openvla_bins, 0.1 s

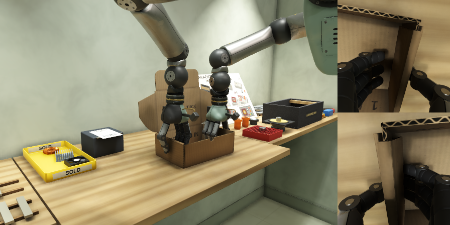R 191 112 980, 1 98 21, -80 13 -58, 14, tips 0 -11 142, 23 21 145, 0 21 145, -23 21 145. L 13 115 843, -5 99 16, -75 7 -66, 30, tips 0 25 145, 23 -22 146, 0 -23 146, -23 -24 147. Base. Camera 321, 0 -98 -19

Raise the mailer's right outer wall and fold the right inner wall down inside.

128 128 128 128 128 128 0 128 129 129 128 126 128 128 127 128 128 126 128 128 128 128 128 128 128 60 128 128 128 128 128 128 128 128 128 128 128 128 128 128 128
